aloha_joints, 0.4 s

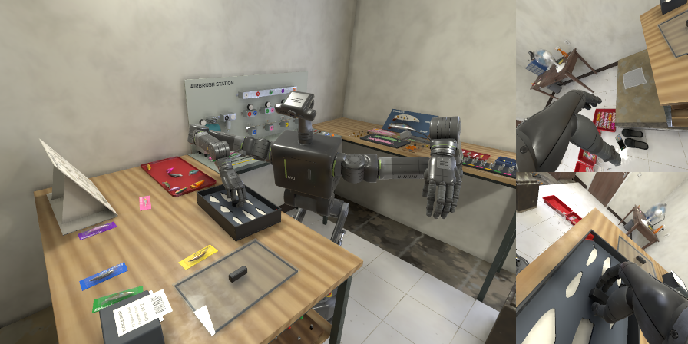R joints 135 68 -107 132 107 -53 -5, 399 -157 52, 3 1 -100, 41 91 2, 28, tips 15 25 124, 24 68 125, 6 68 125, -10 40 65, -22 39 57. L joints 80 105 -21 110 100 -94 22, 351 491 218, 0 0 -100, -98 -17 0, 96, tips 15 12 123, 21 -106 124, 4 -106 125, -13 -107 122, -28 -104 102. Torso joints 128. Base. Camera 1203 422 625, -79 -47 -41, -51 86 0
[1.393, 1.839, -0.373, 1.921, 1.739, -1.642, 0.377, 1.00, 0.015, 0.012, 0.123, 0.021, -0.106, 0.124, 0.004, -0.106, 0.125, -0.013, -0.107, 0.122, -0.028, -0.104, 0.102, 2.351, 1.190, -1.868, 2.302, 1.873, -0.918, -0.084, 0.29, 0.015, 0.025, 0.124, 0.024, 0.068, 0.125, 0.006, 0.068, 0.125, -0.010, 0.040, 0.065, -0.022, 0.039, 0.057, 0.128, 0.000, 0.000, 0.000]

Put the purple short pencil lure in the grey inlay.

[1.393, 1.840, -0.374, 1.921, 1.739, -1.642, 0.377, 1.00, 0.015, 0.012, 0.123, 0.021, -0.106, 0.124, 0.004, -0.106, 0.125, -0.013, -0.107, 0.122, -0.028, -0.104, 0.102, 2.394, 1.173, -1.812, 2.267, 1.954, -0.989, -0.084, 0.29, 0.015, 0.025, 0.124, 0.024, 0.068, 0.125, 0.007, 0.068, 0.125, -0.010, 0.040, 0.066, -0.021, 0.039, 0.060, 0.128, 0.000, 0.000, 0.000]
